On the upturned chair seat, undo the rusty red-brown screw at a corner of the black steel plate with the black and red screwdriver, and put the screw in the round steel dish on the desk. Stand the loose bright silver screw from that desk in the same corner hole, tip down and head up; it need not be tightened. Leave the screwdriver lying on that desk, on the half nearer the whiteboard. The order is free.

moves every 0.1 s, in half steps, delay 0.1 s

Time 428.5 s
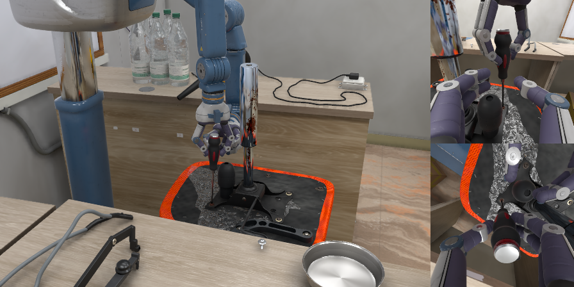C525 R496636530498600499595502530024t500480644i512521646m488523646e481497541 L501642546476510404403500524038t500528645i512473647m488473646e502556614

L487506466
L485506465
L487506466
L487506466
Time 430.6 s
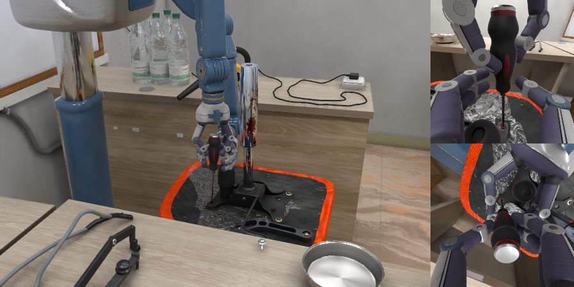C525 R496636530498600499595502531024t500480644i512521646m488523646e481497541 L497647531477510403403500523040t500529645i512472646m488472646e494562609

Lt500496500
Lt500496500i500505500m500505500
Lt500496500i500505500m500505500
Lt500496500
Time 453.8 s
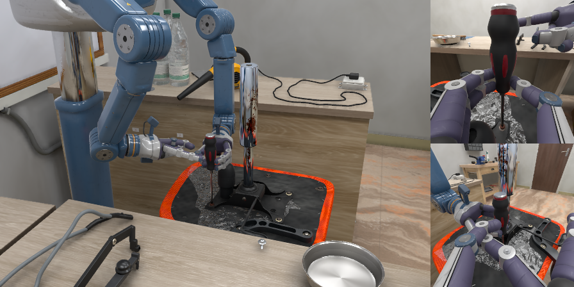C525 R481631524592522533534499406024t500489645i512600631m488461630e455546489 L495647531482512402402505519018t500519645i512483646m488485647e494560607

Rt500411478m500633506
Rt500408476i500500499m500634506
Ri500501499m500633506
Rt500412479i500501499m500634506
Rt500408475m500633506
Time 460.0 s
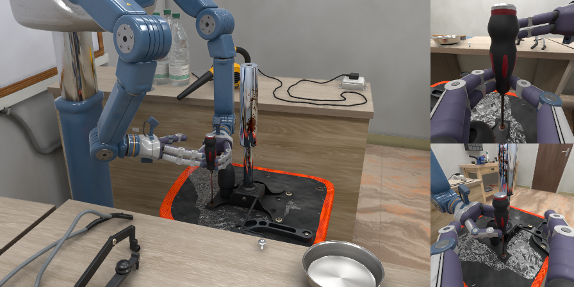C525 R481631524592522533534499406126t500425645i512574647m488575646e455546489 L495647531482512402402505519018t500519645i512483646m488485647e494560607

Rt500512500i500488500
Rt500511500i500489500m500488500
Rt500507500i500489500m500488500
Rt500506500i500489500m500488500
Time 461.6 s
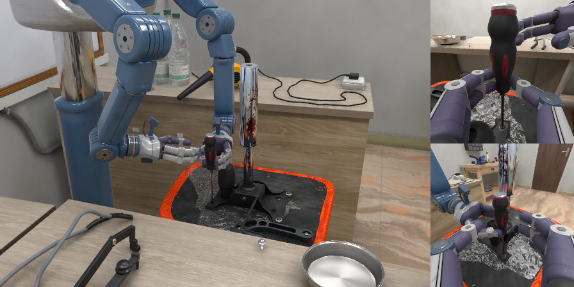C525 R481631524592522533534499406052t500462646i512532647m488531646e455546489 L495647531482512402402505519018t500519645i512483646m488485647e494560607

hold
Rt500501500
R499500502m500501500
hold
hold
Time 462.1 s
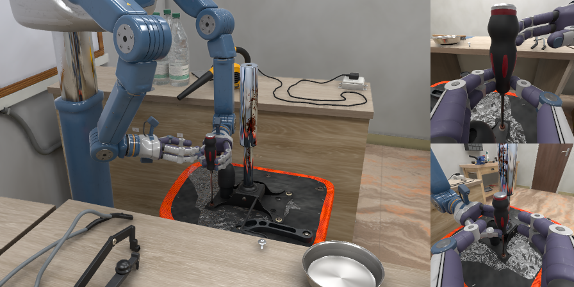C525 R481631524592522533534499406049t500466645i512532647m488532647e455546489 L495647531482512402402505519018t500519645i512483646m488485647e494560607

R499500502
hold
R501498503
hold
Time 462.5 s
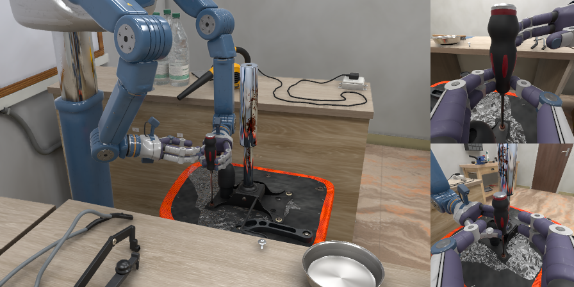C525 R481631525592522533535499406050t500466645i512532647m488533647e456546490 L495647531482512402402505519018t500519645i512483646m488485647e494560607

R499500502
R499500502
hold
R499500502
R499500502
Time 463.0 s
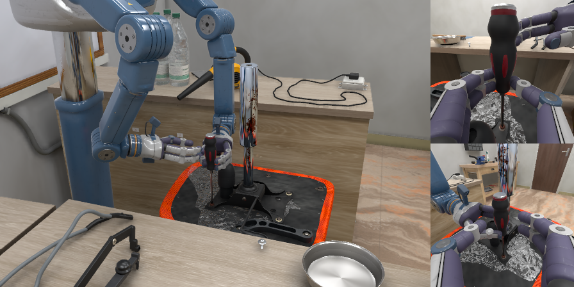C525 R482631525592522533535499406050t500466645i512532647m488533647e456546490 L495647531482512402402505519018t500519645i512483646m488485647e494560607

hold
R499500502
R501500503
hold
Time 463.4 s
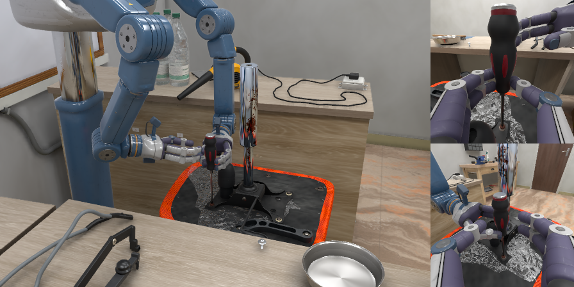C525 R482632525592522533535499406050t500466645i512532647m488533647e457546490 L495647531482512402402505519018t500519645i512483646m488485647e494560607

hold
R498500503
hold
R499500502
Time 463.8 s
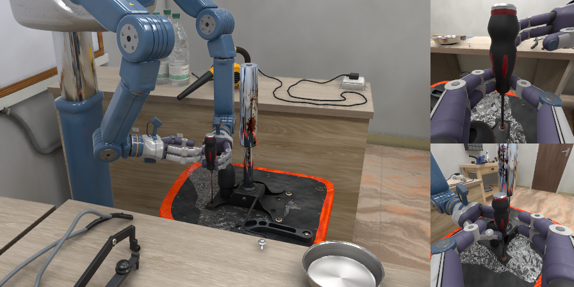C525 R483632525592522533534499406050t500466645i512533647m488533647e457547491 L495647531482512402402505519018t500519645i512483646m488485647e494560607

R499498502
R501498503
R502500504499500497500
R507500505
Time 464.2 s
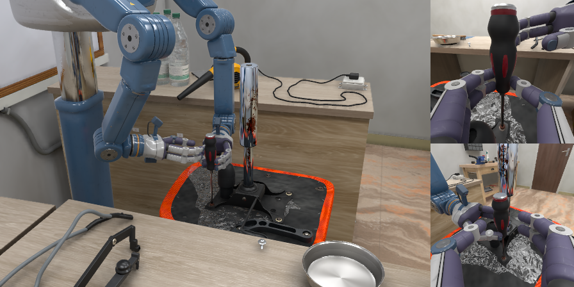C525 R484632525592521533534498406050t500466645i512533647m488533647e457547491 L495647531482512402402505519018t500519645i512483646m488485647e494560607

R513500509502502497500
R520500509503502495500
R525502513503502492500
R529502515503504492500
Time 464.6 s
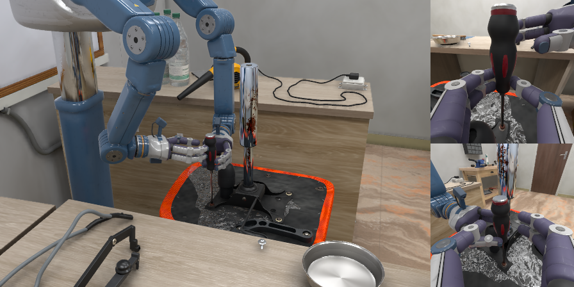C525 R488632527593518533533499406050t500466645i512533647m488533647e460548496 L495647531482512402402505519018t500519645i512483646m488485647e494560607

R530502516504504491500
R529502515504502491500
R530502513503502492500
R531500512503502492500
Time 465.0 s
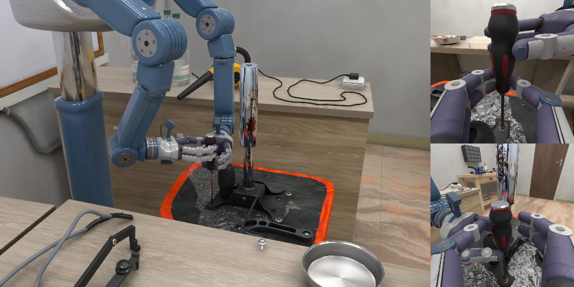C525 R494633530594512531531499405050t500466645i512533647m488533647e463551501 L495647531482512402402505519018t500519645i512483646m488485647e494560607

R529498511503502492500
R528498509503502492500
R528500509503502492500
R528500509503502492500
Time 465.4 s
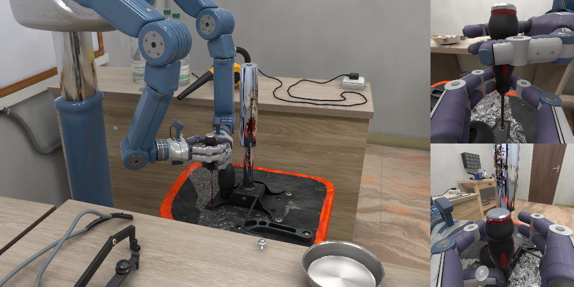C525 R502633532595505530530500405050t500466645i512533647m488533647e466553508 L495647531482512402402505519018t500519645i512483646m488485647e494560607

R528498509502502494500
R528498509502502494500
R525498510502502494500
R517498507502502494500
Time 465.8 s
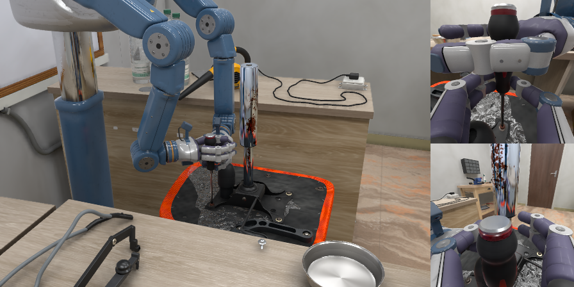C525 R508632533596500529529500404050t500466645i512533647m488533647e467554512 L495647531482512402402505519018t500519645i512483646m488485647e494560607

R511498505
hold
R499498502
hold
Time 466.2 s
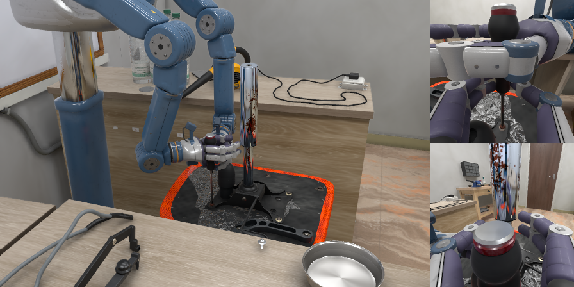C525 R510632534596498528528500404050t500466645i512533647m488533647e468554513 L495647531482512402402505519018t500519645i512483646m488485647e494560607

hold
R499498502
R501498503
hold
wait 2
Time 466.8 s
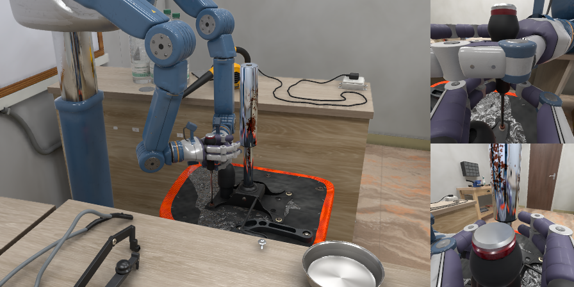C525 R510632534596498528528500404050t500466645i512533647m488533647e468554513 L495647531482512402402505519018t500519645i512483646m488485647e494560607

Rt500504501i500499501m500499501
Rt500519504i500495504m500493503
Rt500541501i500487507m500485508
Rt500557491i500482507m500479508
Rt500554483i500481504m500481505
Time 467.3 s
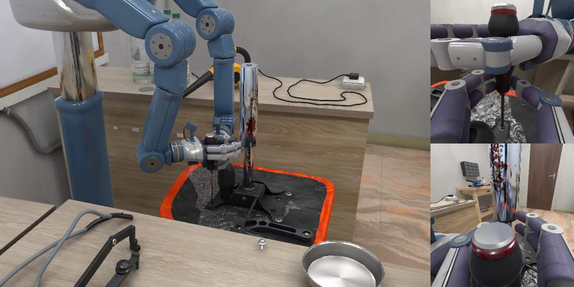C525 R510632534596499528528500404005t500502648i512524654m488523655e468554514 L495647531482512402402505519018t500519645i512483647m488485647e494560607

Ri500488502m500487501
Rt500523486m500490499
Rt500513492i500487497m500484496
Rt500513491i500441466m500438463
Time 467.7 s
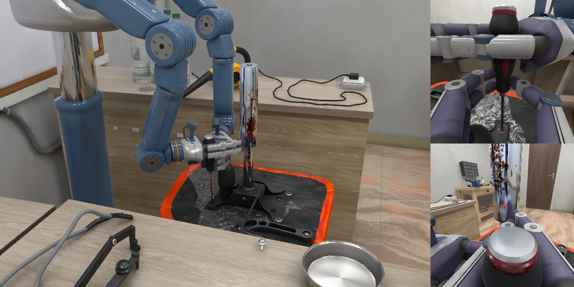C525 R510632534596499527527500404000t500516646i512521657m488520657e468554514 L494647530482512402402505519018t500519645i512483647m488485647e494560606

Rt500503492i500430404m500430401
Rt500495490i500469369m500470367
Rt500497489i500507383m500511381
Rt500506487i500531419
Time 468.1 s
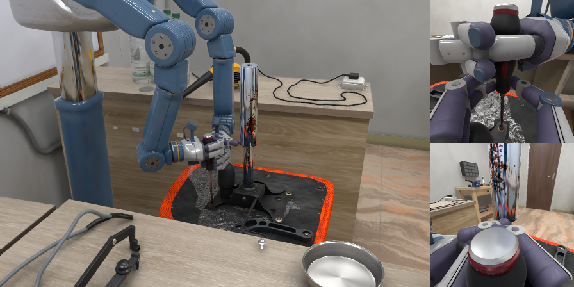C525 R511632534596498528528500404000t500502642i512463573m488462574e468554514 L494647531481512403402505520017t500519645i512484647m488485647e494560606

R493500500t500502494i500534449m500536447
Rt500500496i500536451m500539450
Rt500498497i500540451m500543450
Ri500544452m500547451 Lt500489496i500511495m500510496
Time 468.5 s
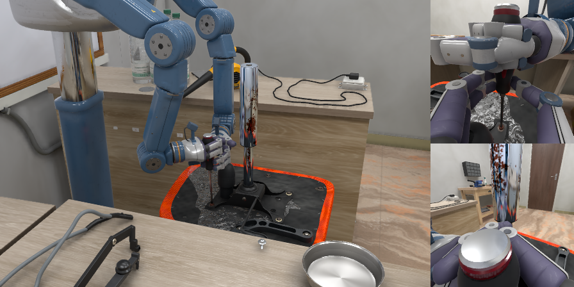C525 R511632534596498529529500404000t500506635i512466569m488466569e468554513 L494647531481512403402505520017t500519645i512484647m488485647e494560606

Rt500497498i500547454m500546453 Lt500499500i500501500m500501500
Ri500547455m500547454 Lt500502500i500498500m500498500
Rt500498499i500547456m500547455 Lt500503500i500495500m500495500
Rt500498499 Lt500509500i500487500m500486500
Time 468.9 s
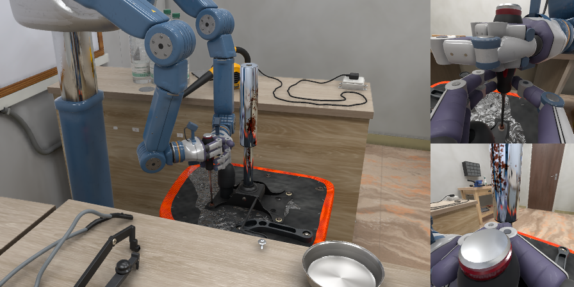C525 R510632534596498529529500404000t500506631i512466568m488466569e468554513 L495647531482512402402505519024t500523645i512482647m488483647e494560607

Rt500498499 Lt500510500
Rt500498499i500547457m500547456 Lt500510500i500492500m500491500
Rt500497499 Lt500502500
Rt500497499 Lt500498500
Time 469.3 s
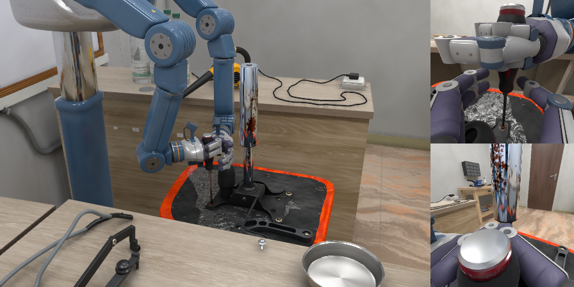C525 R510632534596499529529500404000t500507628i512466568m488466569e468554513 L495647531482512402402505518045t500533645i512471647m488471647e494560607

Rt500498499i500547457
Rt500497500m500547456
hold
Rt500496501i500547457
Rt500497501
Rt500496501m500547456
Rt500497500
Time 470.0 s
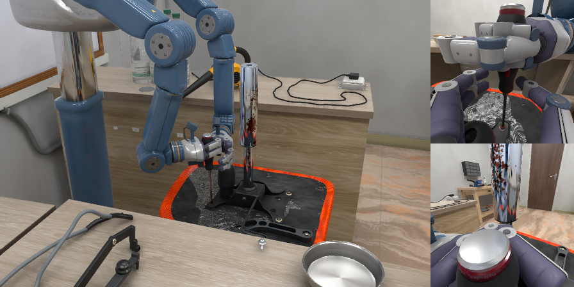C525 R510632534596499529529500404000t500506625i512466567m488466567e468554513 L495647531482512402402505518042t500530645i512471647m488471647e494560607

Rt500496501
Rt500498501i500547458m500547457 L493494503
hold
Rt500496503
Rt500494505
Rt500498504
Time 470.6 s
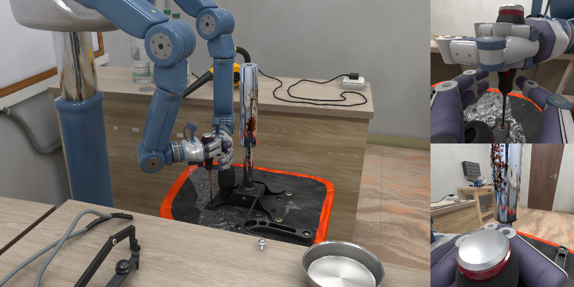C525 R510632534596499529529500404000t500506626i512466566m488466567e468554513 L495647531482512402402505518042t500530645i512471647m488471647e494560607

Rt500499505i500547458m500547457 L496494502
L495494507
Rt500500503 L496494512
Rt500501502i500546458m500546457 L498492520
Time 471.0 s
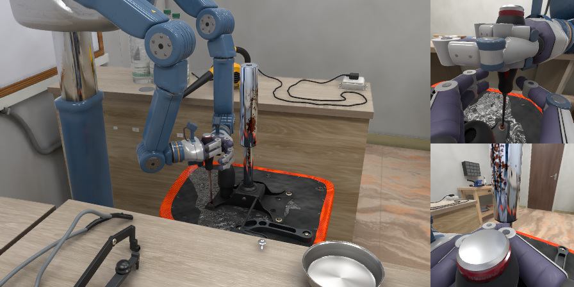C525 R510632534596499529529500404000t500503632i512466566m488466567e468554513 L495646532482512402402505518042t500530645i512471647m488471647e495560607

L499490529
Rt500502501 L498490535502494501500
Rt500503500 L495488535502486504500
Rt500504500 L490486532501478506500
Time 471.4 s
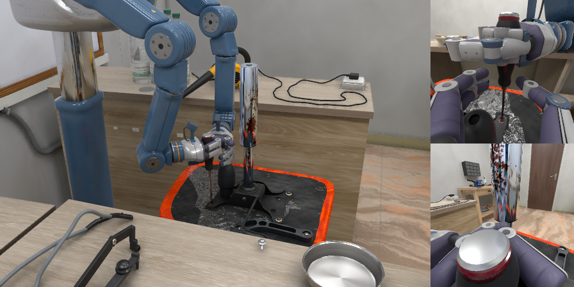C525 R510632534596499529529500404000t500502635i512466566m488466566e468554513 L495645538485513402401504516042t500530645i512471647m488471647e498557608

Rt500505499 L487486525501474506500
Rt500507497 L487488515501476506500
Rt500508497 L489490509501482503500
Rt500509497i500545458m500547457
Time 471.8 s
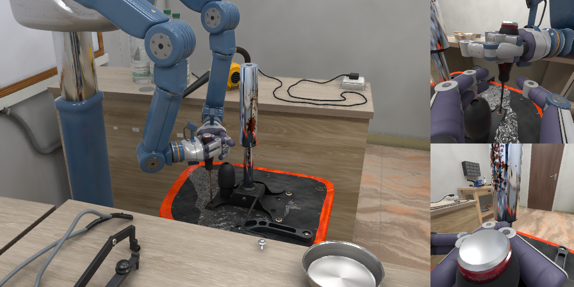C525 R510632534596499529529500404000t500503635i512467565m488467566e468554513 L494643542501514401400500499042t500530645i512471647m488471647e498554606

Rt500507498m500544457 L496496502500498500500
Rt500508497m500546457
Ri500545459m500544457
Rt500508497m500543455
Ri500546459m500546457
R497502501m500544457
Ri500546460
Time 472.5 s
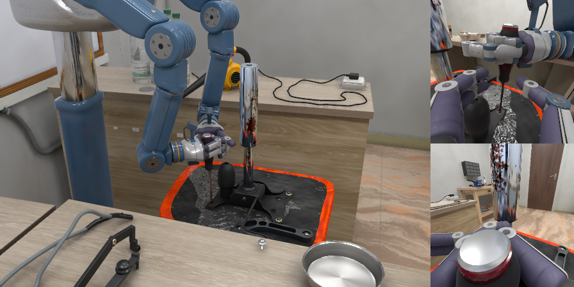C525 R510632534596498529529500404000t500504636i512468565m488467566e468554513 L494643543504514401400500497042t500530645i512471647m488471647e498554606

Rt500507497m500546457
Ri500547460
Rm500544457
Rm500543455
Rm500546457
R496502502m500544457
R495504504501498498500t500507497
R492504504502494497500i500548460m500546457
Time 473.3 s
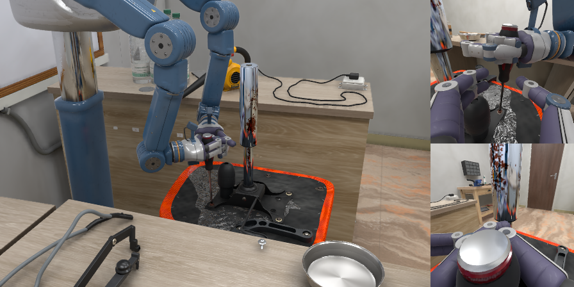C525 R510632534596499529529500404000t500504637i512468565m488468566e468554513 L494643543504514401400500497042t500530645i512471647m488471647e498554606

R492506504501492496500m500546456
R492508504501492496500m500544457
R494508505502492497500m500543455
R494510505502492497500m500546457
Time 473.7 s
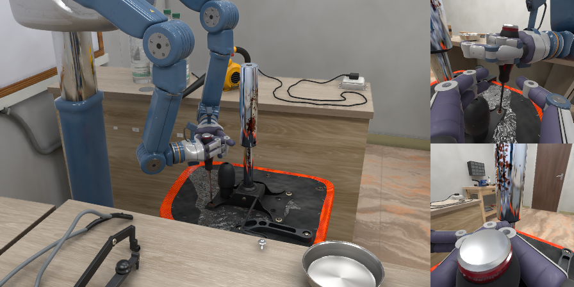C525 R510632535594499534534499406000t500504637i512468565m488468566e467554512 L494643543503514401400500497042t500530645i512471647m488471647e498554606

Rm500544457
Rt500506498i500548461m500544456
Rm500546457
Rm500546456
R494508501503500495500m500544457
R493508503503492495500t500507497m500543455
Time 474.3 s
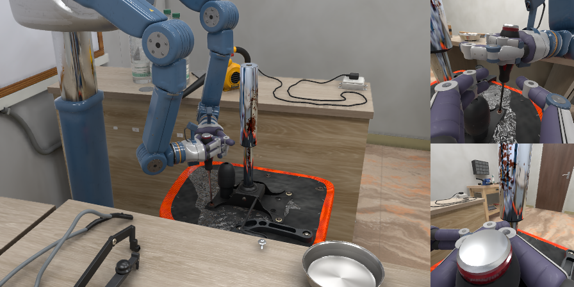C525 R509633536592500538538499408000t500503637i512468565m488468566e467553511 L494643543504514401400500497042t500530645i512471647m488471647e498554606

R493510507505484493500m500546457
R493510507503480495500m500544457
R492510509503480495500m500544456
R493510510505480493500m500546457
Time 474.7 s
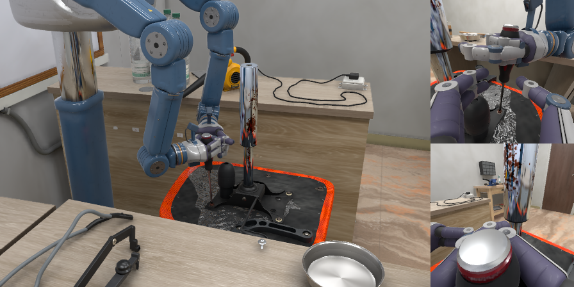C525 R509633537589499546546499411000t500503637i512468565m488468566e466553509 L494643543504514401400501497042t500530645i512471647m488471647e498554606

R492510509503480495500i500549461m500546456
R494510505503486495500m500544457
R494510501m500543455
Rm500546457
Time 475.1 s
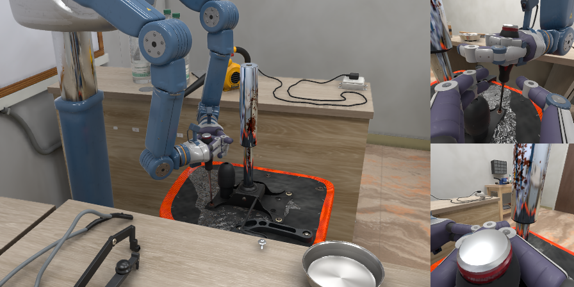C525 R508633539583500556556498417000t500503637i512468565m488468566e466552507 L494643543504514401400500497042t500530645i512471647m488471647e498554606

Rm500544457
R494510501505496493500m500544456
R492512504505488493500m500546457
R490514508505478493500m500546456
R489516509506472492500m500544457
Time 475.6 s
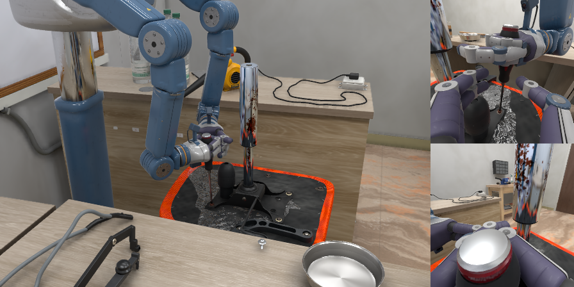C525 R508633540580499560560498420000t500503637i512468565m488468565e465552506 L494643543504514401400501497042t500530645i512471647m488471647e498554606

R487518508507470493500m500543455
R484518509506470495500m500546457
R478518511508472496500t500507497m500544457
R475518512508480496500m500544456
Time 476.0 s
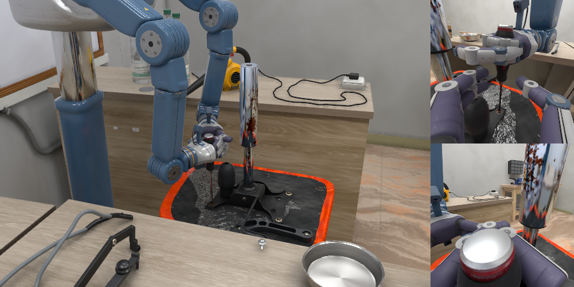C525 R508632541568499573573496432000t500503638i512468565m488468565e465552505 L494643543504514401400501497042t500530645i512471647m488471647e498554606

Ri500548461m500546457
Rm500546456
Rt500508497i500548460m500544457
R469518513m500543455
R461520517509484494500m500546457
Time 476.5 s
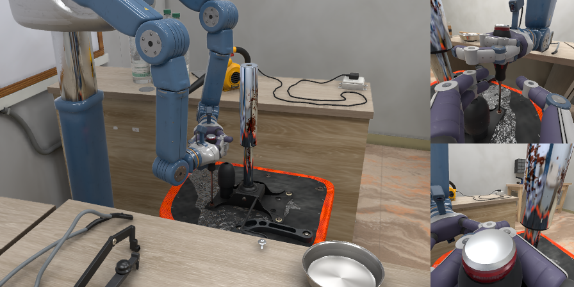C525 R508633541566500575575497434000t500502638i512468565m488468565e465552505 L494643543504514401400501497042t500530645i512471647m488471647e498554606

R454522521511476495500t500508496i500547460m500544457
R447526524511472495500m500544456
R442528528511470498500m500546457
R441528529513470499500m500546456
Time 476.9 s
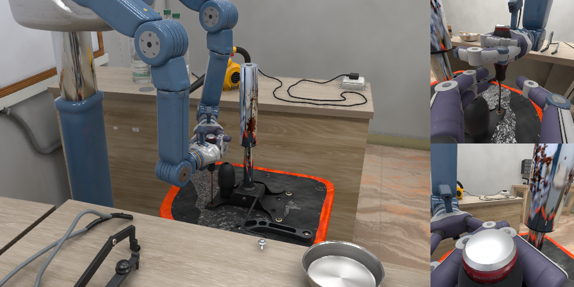C525 R507632542557499582582494443000t500503637i512468565m488467565e464553505 L493643543504514401400501497042t500530645i512471647m488471647e498554606

R441528529514472500500m500544457
R441528529i500546459m500543455
R439528528518486503500t500508496m500546457
Rm500544457
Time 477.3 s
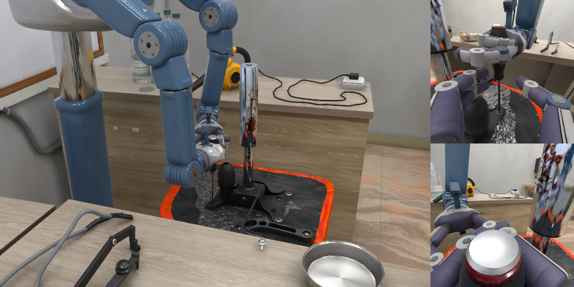C525 R507633543549501587587493451000t500503637i512468565m488467565e464553505 L493643543504514401400501497042t500530645i512471647m488471647e498554606

Rm500544456
R501500498500500500500m500546457
Rt500508497m500546456
Rm500544457
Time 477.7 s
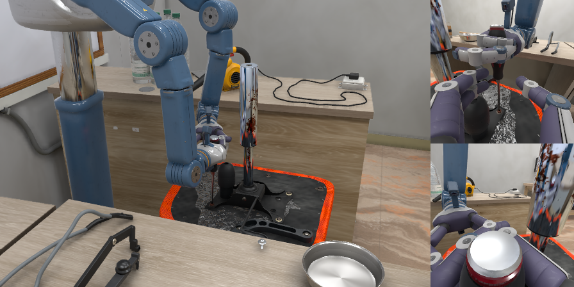C525 R509632541551504586586493449000t500503637i512468565m488467565e465551504 L493643543504514401400501497042t500530645i512471647m488471647e498554606

Rt500507496m500543455
Rt500505495i500545459m500547458 L493494503
Rt500500494m500545458
Rt500497495
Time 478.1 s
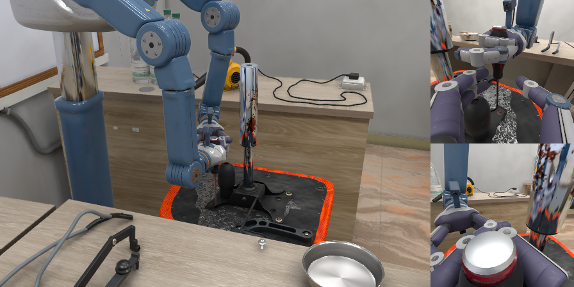C525 R507633542549502587587493451000t500505635i512468565m488468565e464552504 L494643543503514401400500497042t500530645i512471647m488471647e498554605

Rt500497495i500545459m500547459
R499496502t500497497m500547458 L497498505
R496492502t500497498m500546459 L494496513500498500500
R496488502t500496500i500546459m500548459 L491494520
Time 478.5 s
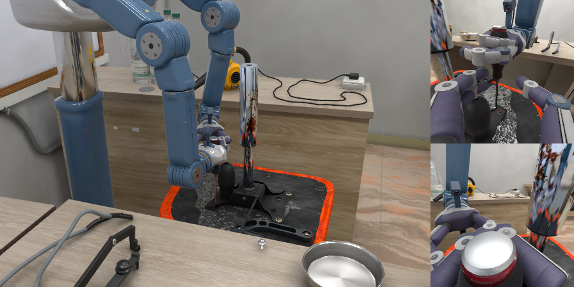C525 R508633542548501588587492452000t500504628i512467564m488467564e464552505 L494643543504514401400500496042t500530645i512471647m488471647e498554606

R496486502502502501500t500497500m500546458 L488492531500496500500
R496484499502506501500i500546459m500546459 L489490541500494500500
R497482498502512501500 L487488550498494499500
R498482496503518499500 L486486551498494499500
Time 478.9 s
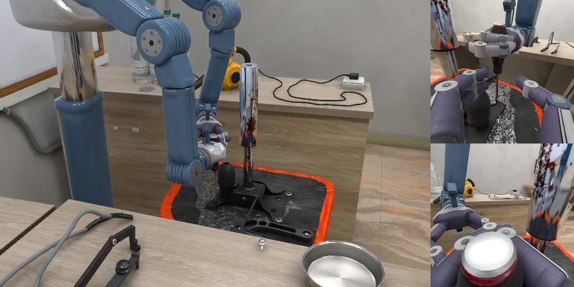C525 R507631542550500587587493451000t500505626i512467564m488467564e465550504 L493642549507515401400500493042t500530645i512471647m488471647e500553607

R496486495504524498500t500497501m500546458 L487488547
R497490493504528498500 L489490534499496502500
R498494492503532499500t500495502 L492494522
R498498492503534499500t500497502 L494496513
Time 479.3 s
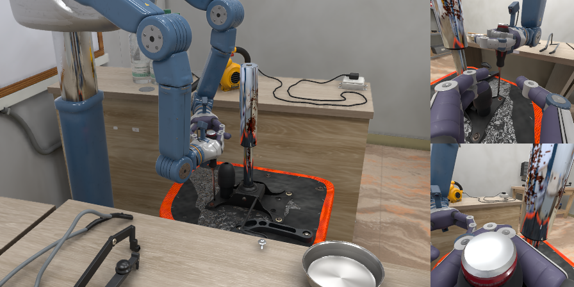C525 R508628540565497576576493435000t500505625i512467564m488467564e466548503 L491639558511514402401500489042t500530645i512471647m488471647e503553612

R498498492503534499500t500497503
R498500492501534498500t500493504
R498500492500534500500t500497501
R500502490502534501500t500496502
